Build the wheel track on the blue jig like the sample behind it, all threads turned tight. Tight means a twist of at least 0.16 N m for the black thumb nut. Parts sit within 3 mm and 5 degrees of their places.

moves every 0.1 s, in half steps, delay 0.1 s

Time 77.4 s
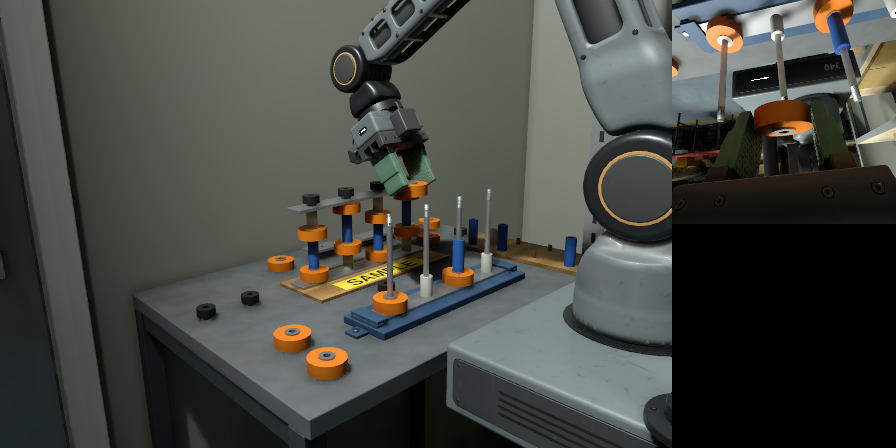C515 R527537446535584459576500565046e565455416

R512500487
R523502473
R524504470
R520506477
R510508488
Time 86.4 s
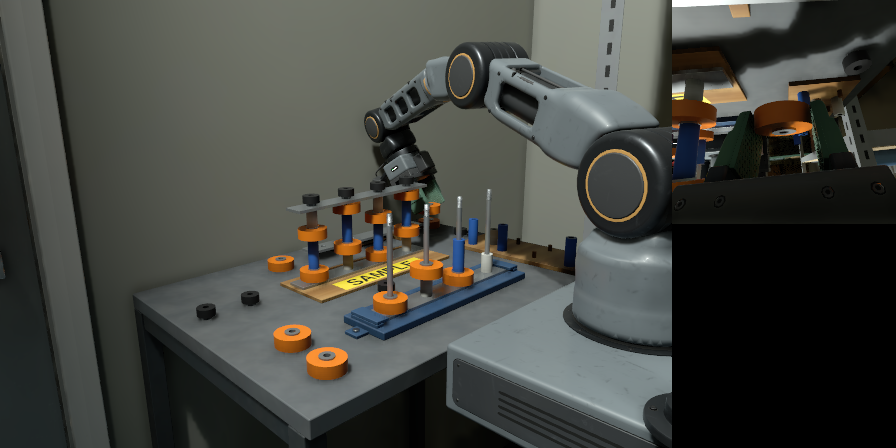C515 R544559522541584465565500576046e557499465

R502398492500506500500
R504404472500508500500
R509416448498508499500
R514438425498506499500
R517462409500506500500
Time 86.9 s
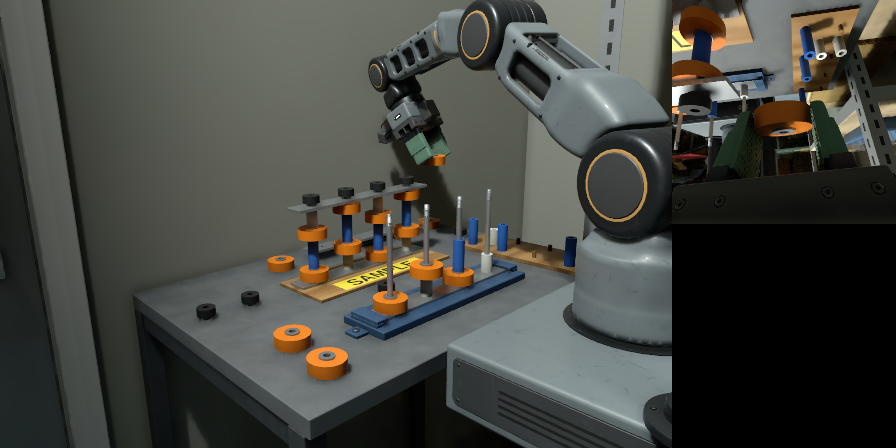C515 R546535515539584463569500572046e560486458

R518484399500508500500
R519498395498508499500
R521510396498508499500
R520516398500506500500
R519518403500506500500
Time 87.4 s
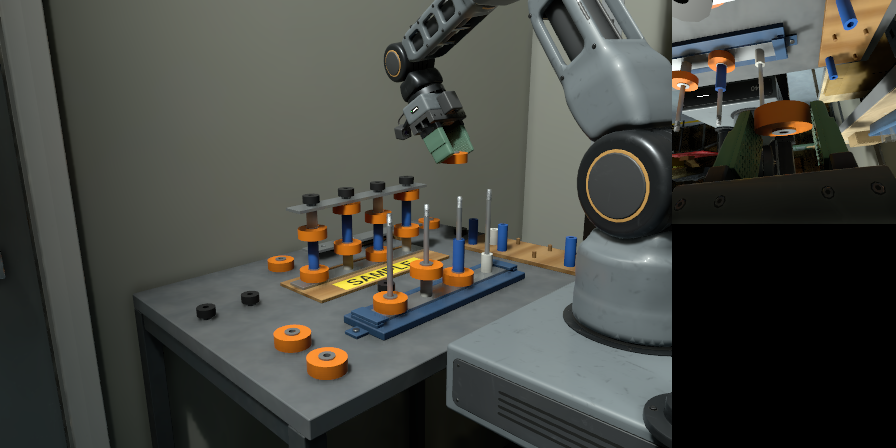C515 R551533489537584460574500567046e567464438

R516520413
R512520433
R508514454498502499500
R503508478
hold
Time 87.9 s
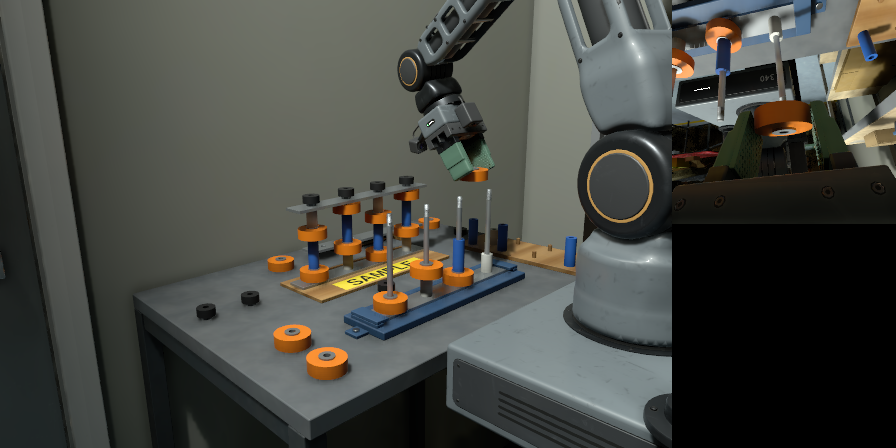C515 R555537471536584459576500566046e572457425

R500500500
hold
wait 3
R513500485
R523502473
R526504470
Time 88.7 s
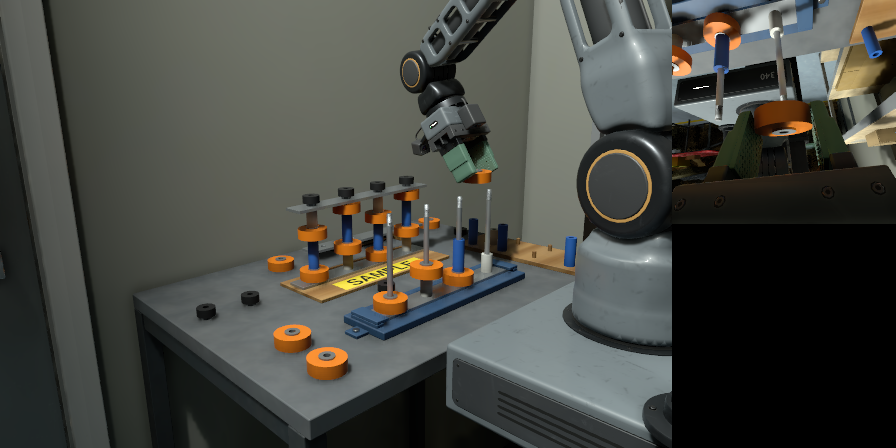C515 R557538469536584459576500565046e573456424

R519506479
R510508488500500500500
R504508495
R500510500
R500516500
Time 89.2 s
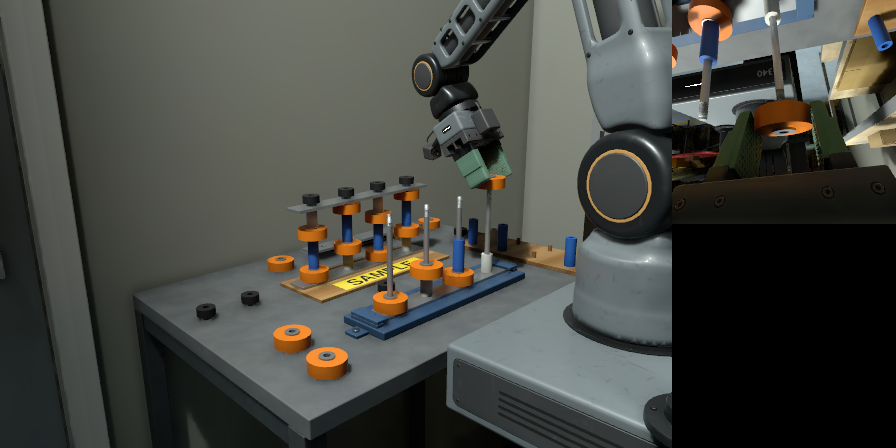C515 R560540465535584459576500565046e575454420

R500528500
R500536500
R500526500
hold
hold
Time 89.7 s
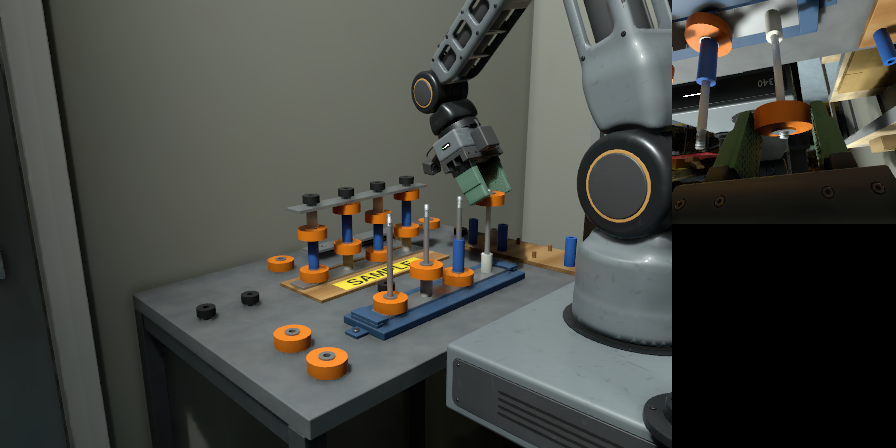C515 R560546465535584459576500565046e573456423

hold
R500514500
R500530500
R500554500
R500570500
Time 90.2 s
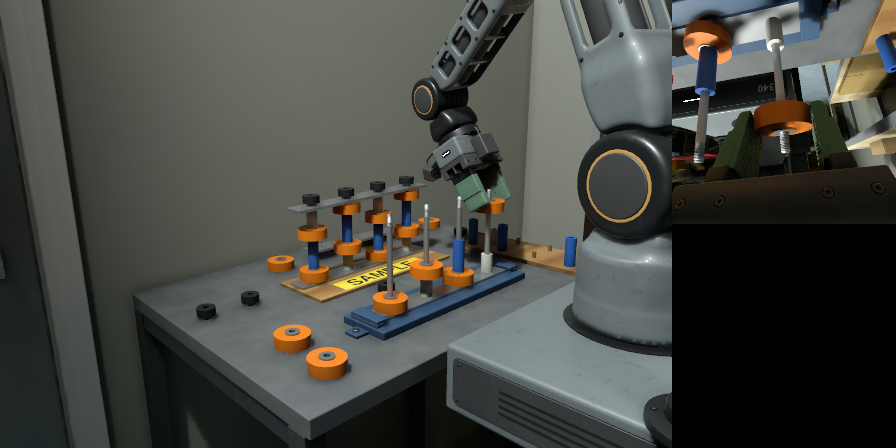C515 R560550465535584459576500565046e573456425

R500570500
R500560500
R500542500
R500526500502500501511
hold
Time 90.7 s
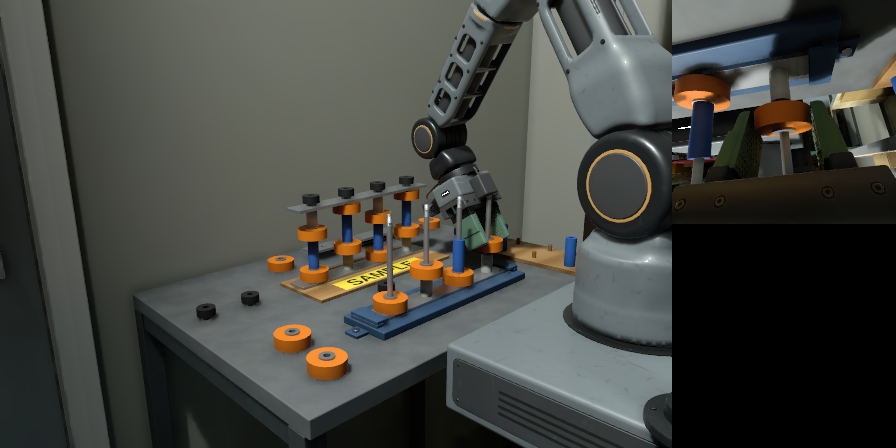C515 R560565465535584459576500565046e568461434

hold
hold
R500500500
hold
hold
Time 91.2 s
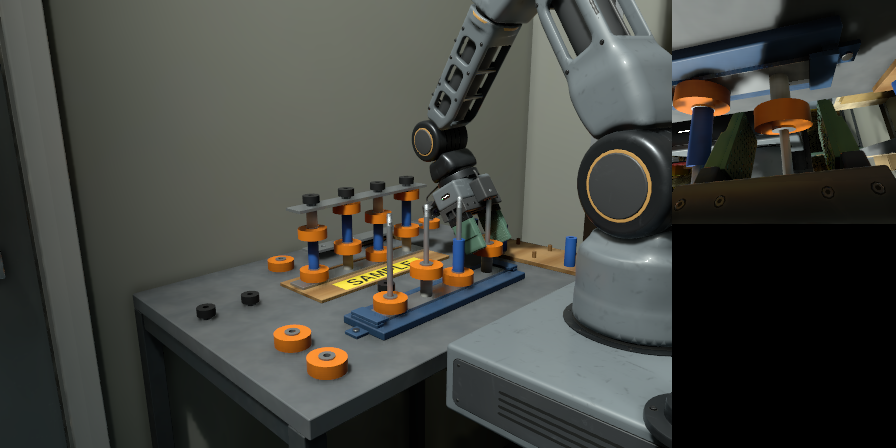C515 R560566465535584460576500565057e568462434

hold
R500482500
R500460500
R500438500
R500422500500500500472
R499408504
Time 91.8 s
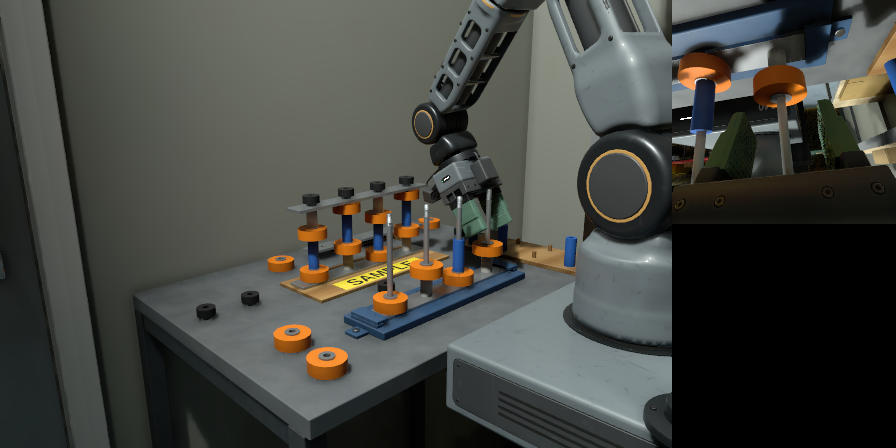C515 R560557465535584460576500565057e570459430

R501404511
R503418530498500499500
R507440554
R510476578
R513506594
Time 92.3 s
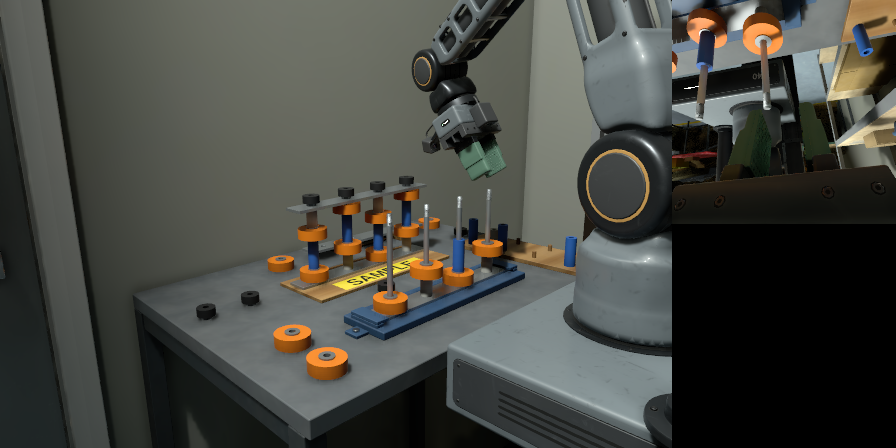C515 R561536473535584459576500565029e574455423

R515532596
R513548596
R512558593
R513562589
R511560581
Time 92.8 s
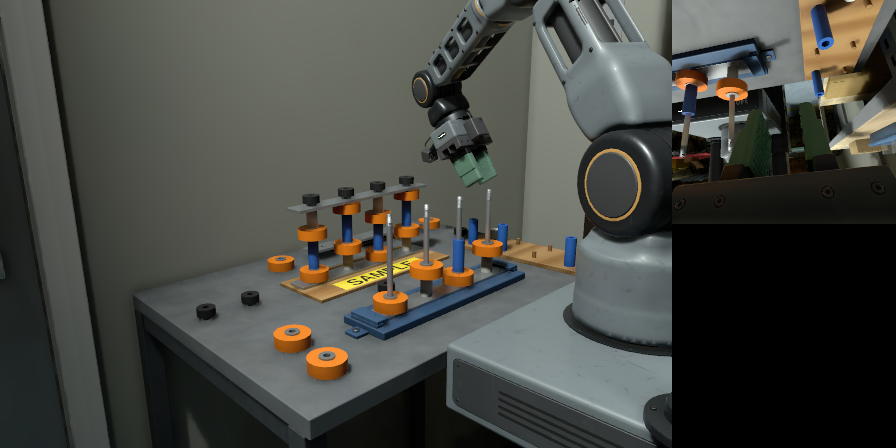C515 R563544495535584459576500565029e571467443

R510556572
R508546557
R507534540
R504520520
R500508506
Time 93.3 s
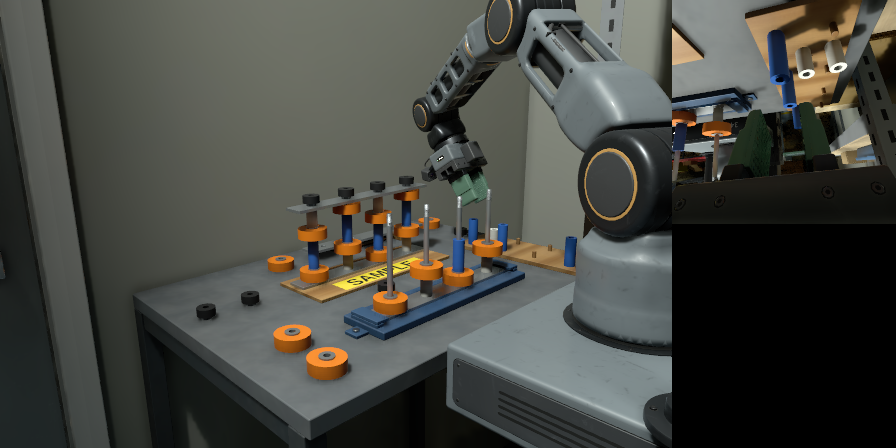C515 R566557512535584459576500565029e570481458

hold
hold
R498514501
R498530501
R498546499
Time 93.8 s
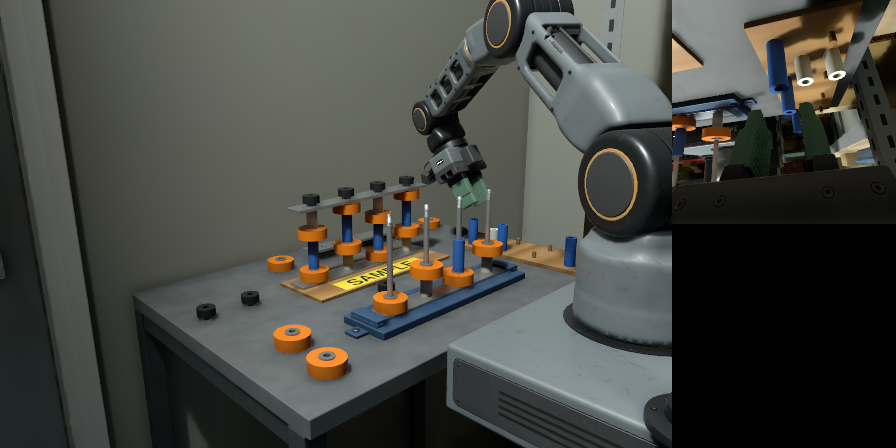C515 R565560512535584459576500565029e569482459

R498552499
R500544500
R500530500
R500514500
hold
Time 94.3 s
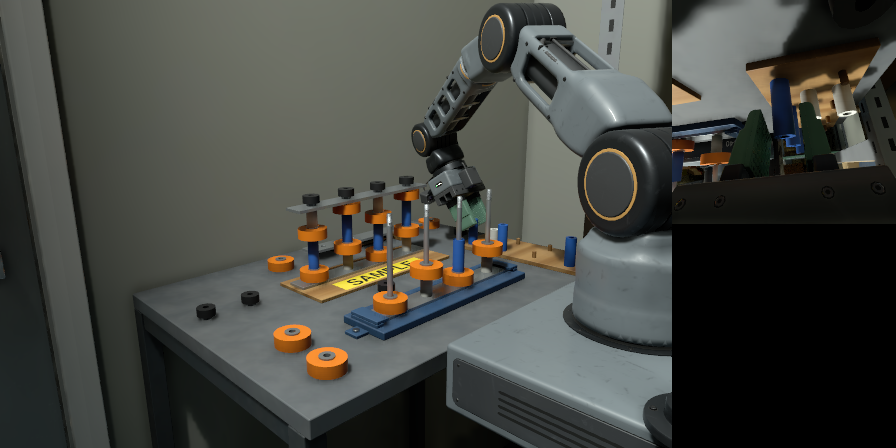C515 R565570512535584459576500565029e568487462

R500500500
R500500500500500500471
hold
hold
hold
hold
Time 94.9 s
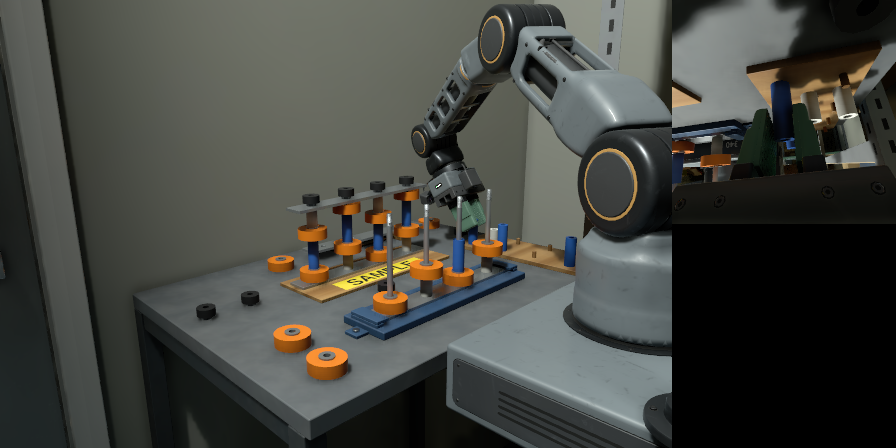C515 R565570512535584459576500565017e568487462

hold
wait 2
R500484500
R499464498
R492440485
R480426469
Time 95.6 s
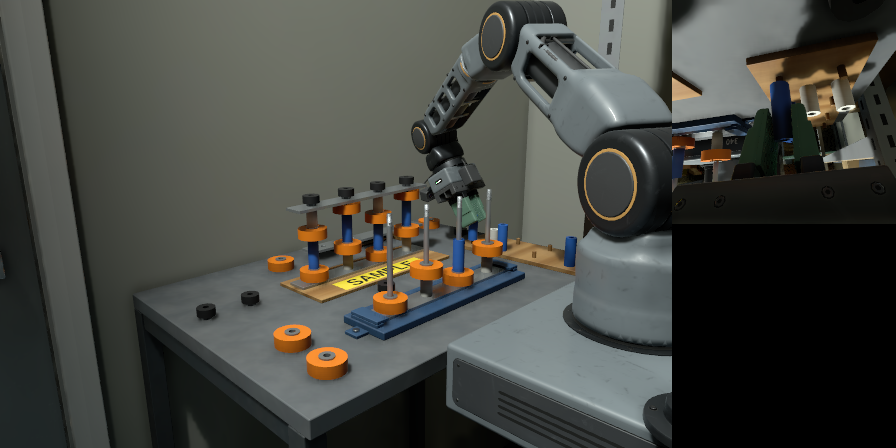C515 R565567512535584459576500565016e568485461

R466426448
R454434430
R448446417
R445454412
R444462410
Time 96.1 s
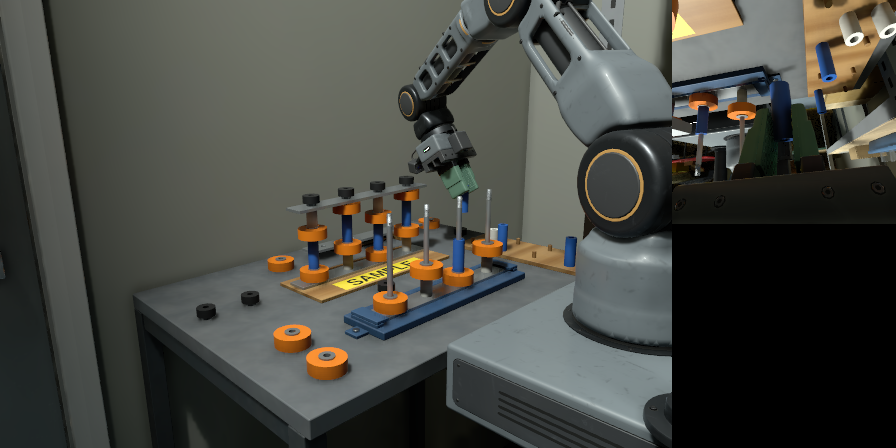C515 R556550498536584460576500566016e567471447

R442466409
R442470409
R442472409
R440474407
R440476407
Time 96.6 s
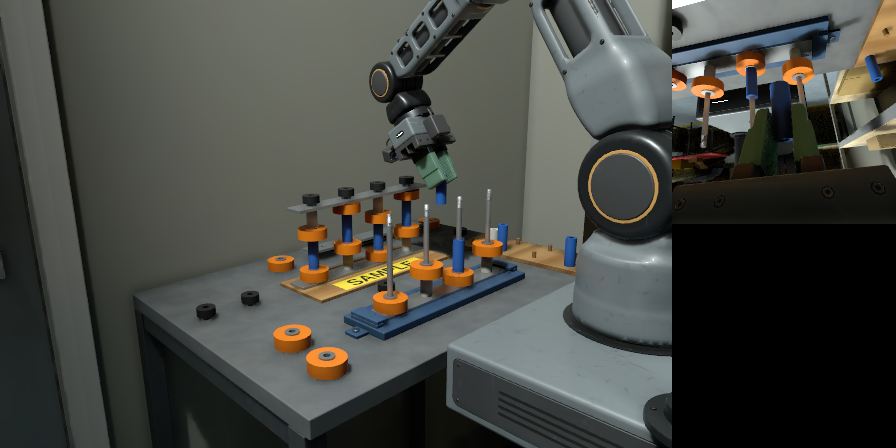C515 R543542476536584460575500566016e565461431

R440478407
R440480407
R441480405
R442482407
R446484417
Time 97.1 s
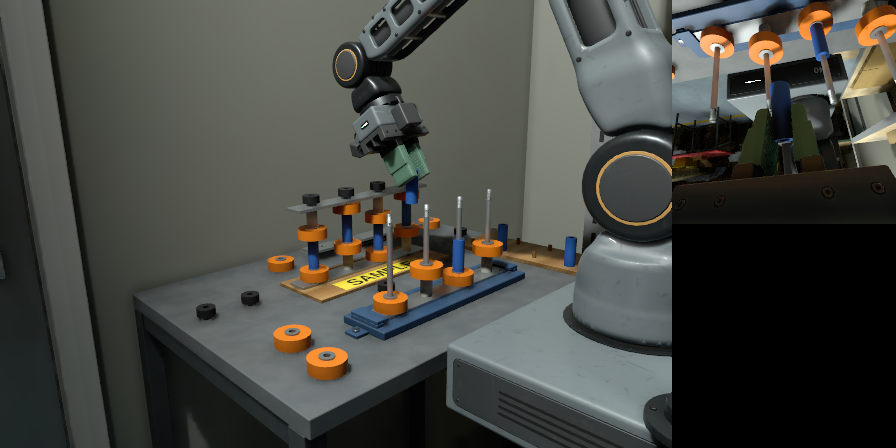C515 R526535449536584460575500566016e564456418

R453488427
R460490440
R468492453
R481496473
R493498489
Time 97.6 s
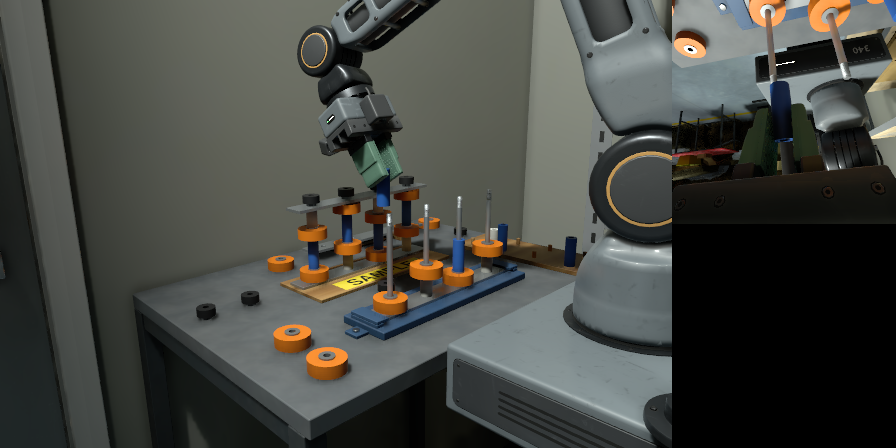C515 R515532431536584459575500566016e563455412

hold
hold
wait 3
R508502494
R514502488
R516504488
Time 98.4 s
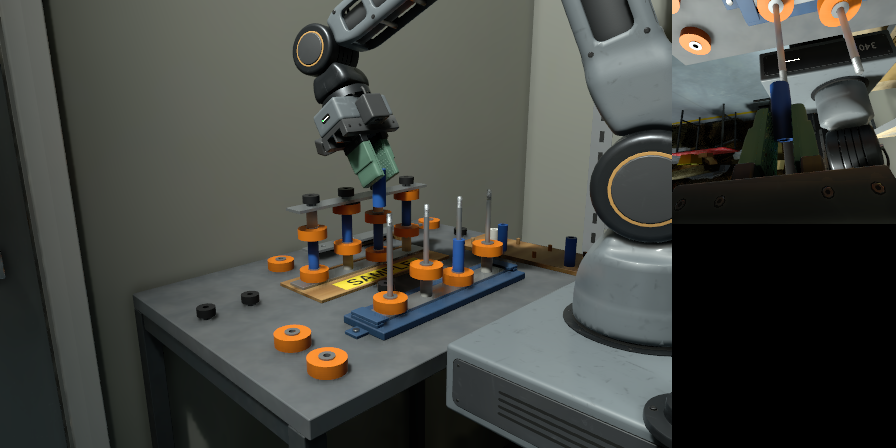C515 R515532430535584459576500566016e564455411

R511506491
R507508496
R502508499
R500510500
R500516500
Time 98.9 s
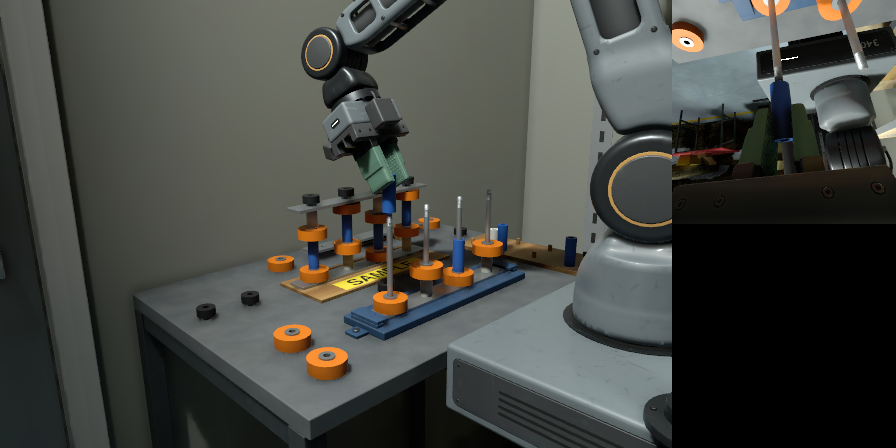C515 R518533428535584459576500566016e565454410

R500528500
R500536500
R500526500
R500510500
hold
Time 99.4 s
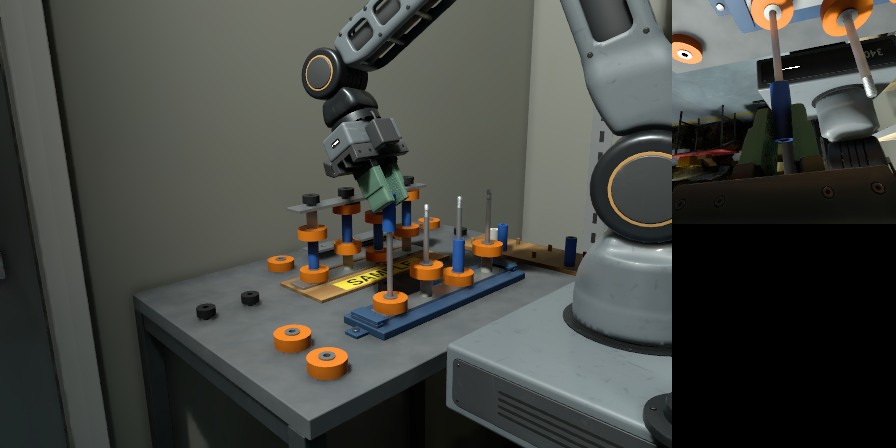C515 R518540428536584459576500566016e563455411

hold
R500514500
R500532500
R500558500
R500576500
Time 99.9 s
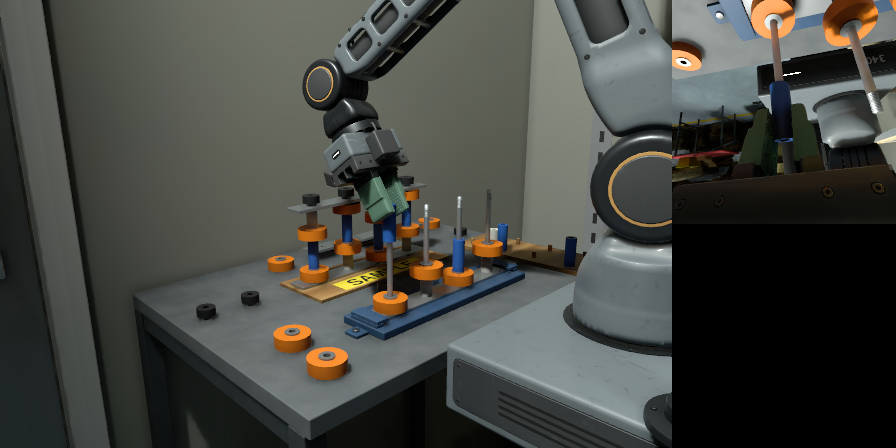C515 R518543427535584459575500566016e561456412

R502580501
R502572501
R500548500
R500530500502500501510
R500514500
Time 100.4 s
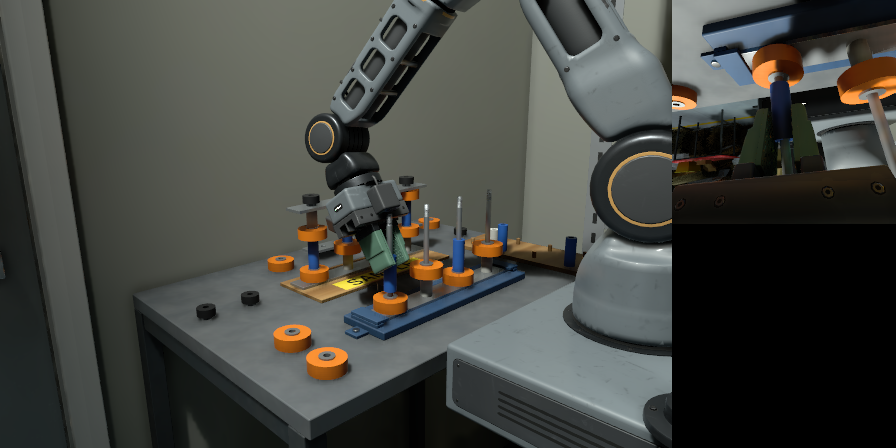C515 R518562428536584459575500566016e553460418

hold
hold
hold
hold
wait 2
R500482500
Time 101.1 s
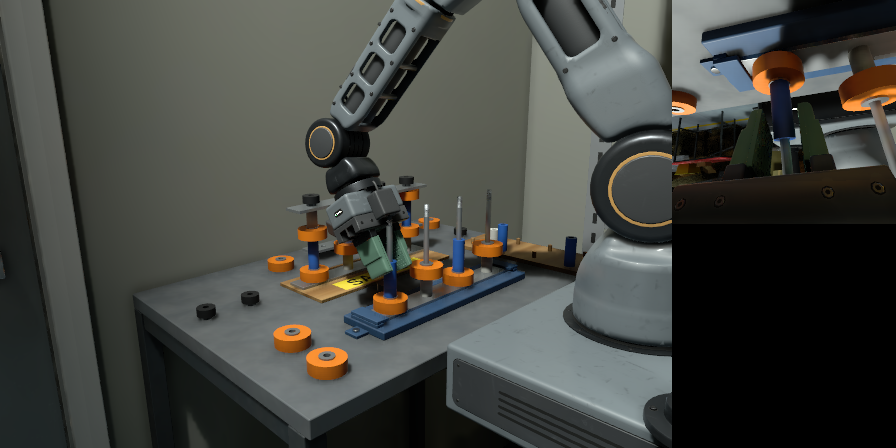C515 R518563427535584460575500566026e552461418

R500460500500500500533
R500430500
R498408499
R487400494
R472410488
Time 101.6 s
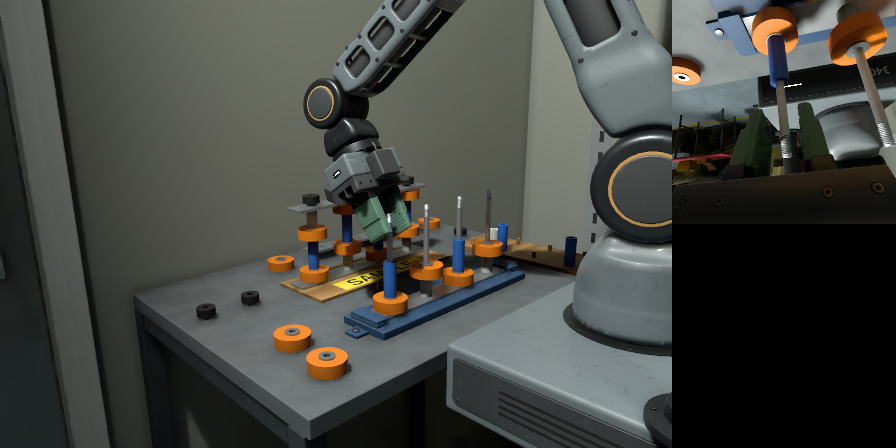C515 R517547427535585460576500566032e559457414

R449444474
R427486464
R415526458
R413552457
R418570459
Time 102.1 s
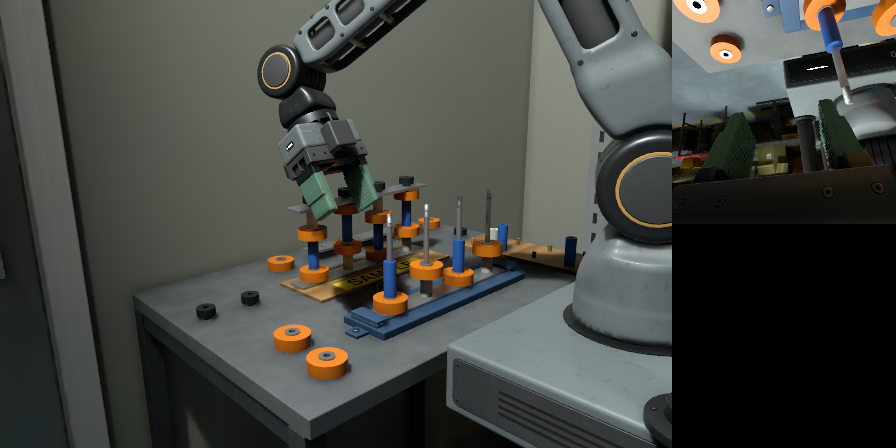C515 R503539420536584460575499566059e555458411

R424582460
R440590469
R455594476
R474578488
R489556495
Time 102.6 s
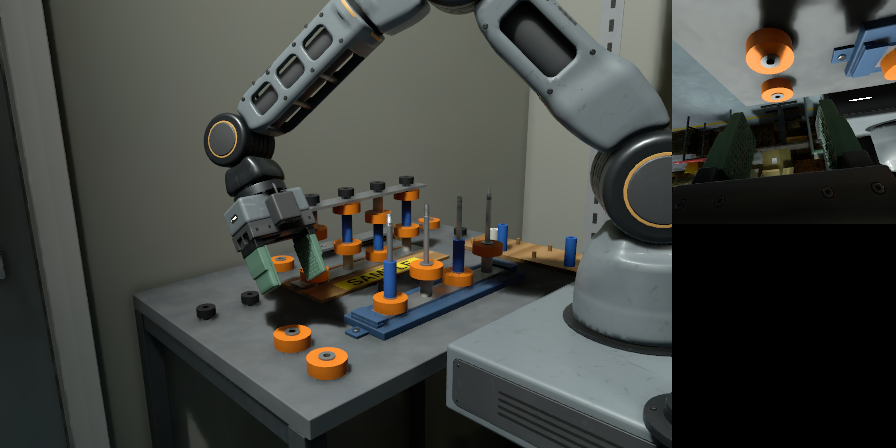C515 R486560411536584460575499566059e536470413

R498528499
hold
hold
hold
R502512499
R503524497
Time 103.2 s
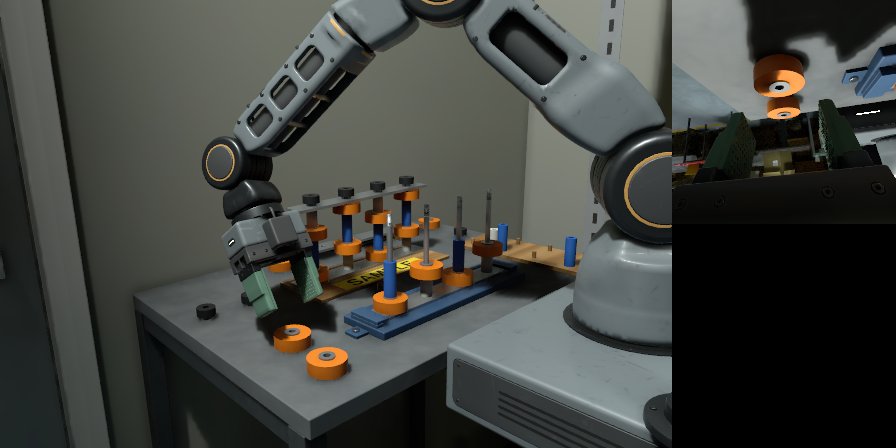C515 R485567410536584460575500566059e532474413

R503540497
R501546496
R501540498
R500526500
hold
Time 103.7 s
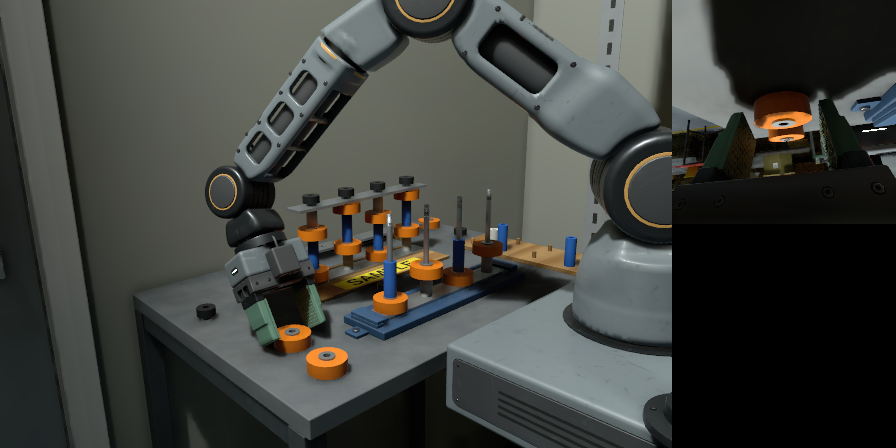C515 R485577410536584460575500566059e528478414

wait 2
R500500500500500500460
R500500500500500500460
R500500500500500500460
hold
R500500500500500500460
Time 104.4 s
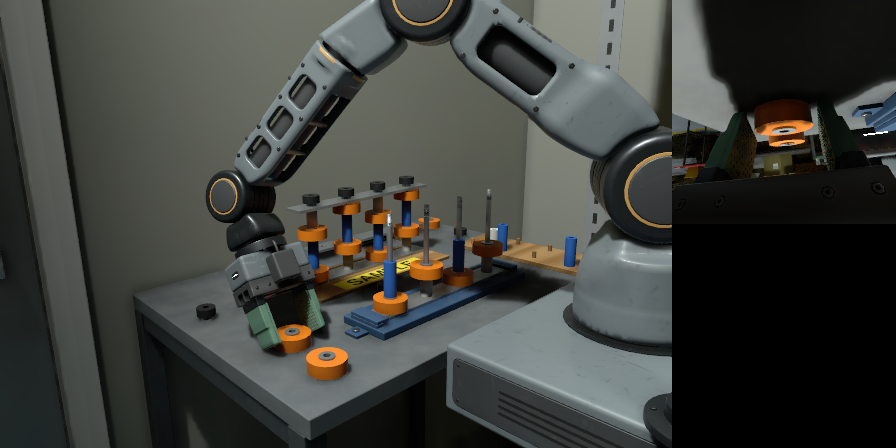C515 R485578410535584460575500566052e528479414

R500500500500500500490
R500500500500500500490
R500500500500500500490
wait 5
R502488501
R504470501
R510442507
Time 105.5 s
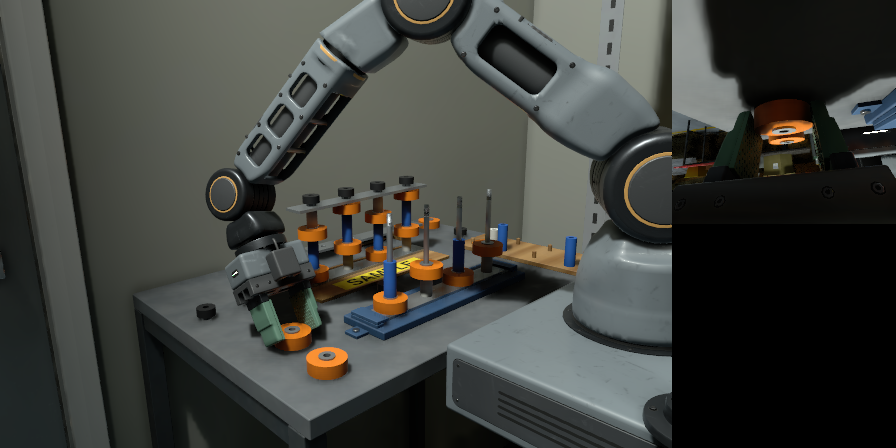C515 R485576410535584460575500566046e528478414

R520420516
R533410529
R545412539
R551416545
R557420546
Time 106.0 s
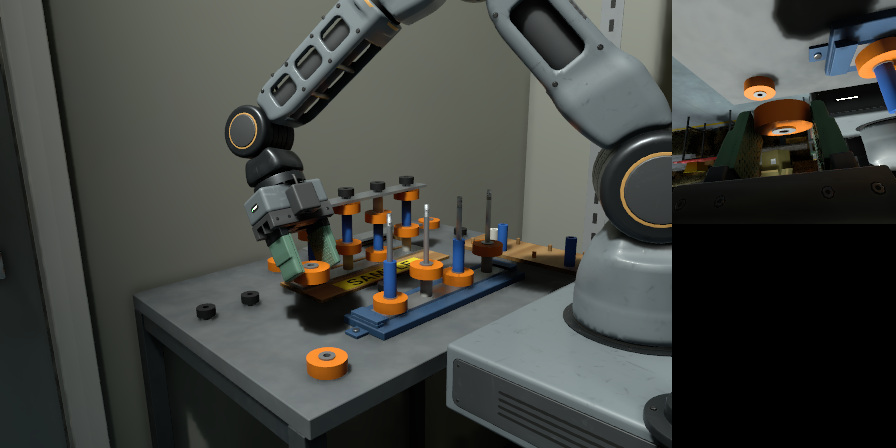C515 R493556416535585460576500565046e540467414

R562424550
R564428553
R562440552
R555456546
R540480533
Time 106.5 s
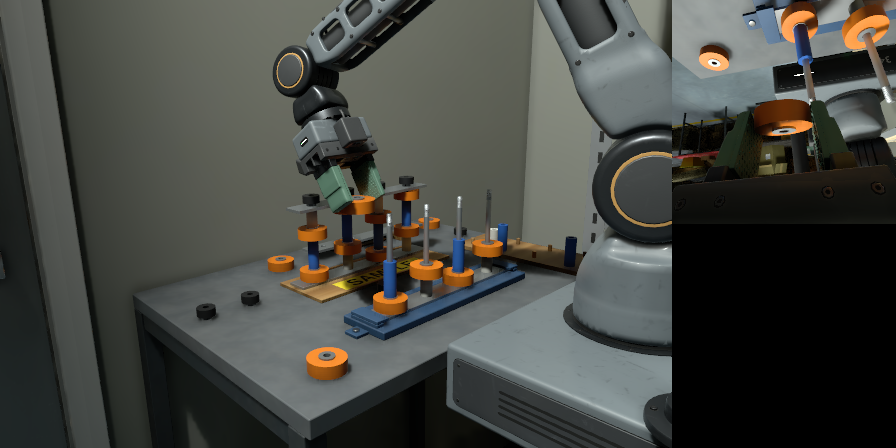C515 R509538430535585460576500565046e556458414

R521500519
R508508509
hold
hold
hold
hold
